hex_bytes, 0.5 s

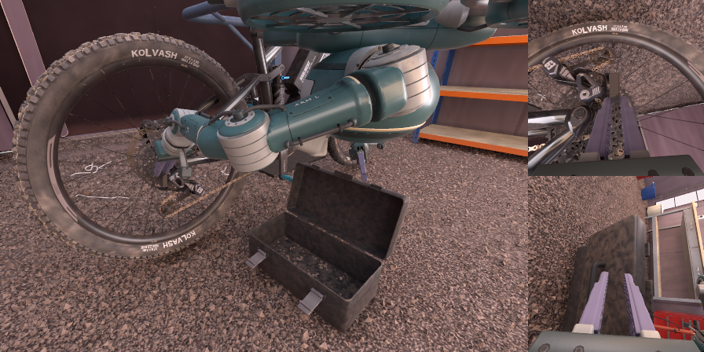R 354 379 838, -15 39 -91, -35 -88 -32, 24. L -293 280 663, -53 69 48, -74 -11 -66, 13. Camera 675, -1 41 91, 100 1 0

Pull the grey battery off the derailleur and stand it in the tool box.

800800800800800800B3FC855376C882A83283EFFF
